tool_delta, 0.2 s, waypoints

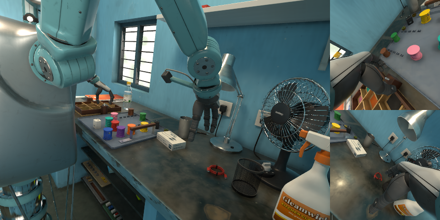R 127 171 452, 0 100 0, 60 0 80, 96, tips 15 -12 123, 21 106 124, 4 106 125. L -362 283 1080, 0 100 -1, -88 0 -47, 58, tips 15 -10 124, 22 -83 126, 4 -83 125. Base. Camera 376, 3 25 97, 99 -13 0

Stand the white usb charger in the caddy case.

R500500500 L527508500500500519501t500500500i500500500m500500500 B500500500
